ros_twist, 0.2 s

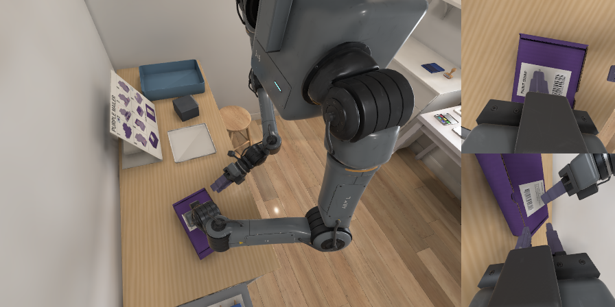R 239 56 128, 84 23 -49, 48 13 87, 33. L 349 125 96, 18 -40 -90, -96 -27 -7, 0. Base. Camera 344 437 930, -21 -54 -81, -95 29 6

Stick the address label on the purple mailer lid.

right_twist: {linear: {x: -0.032, y: -0.183, z: 0.115}, angular: {x: -0.06, y: 0.29, z: 0.01}}
right_gripper: {position: 0.060}
left_twist: {linear: {x: -0.073, y: -0.020, z: -0.029}, angular: {x: 0.00, y: 0.00, z: 0.00}}
left_gripper: {position: 0.000}
cmd_vel: {linear: {x: 0.000, y: 0.000}, angular: {z: 0.00}}
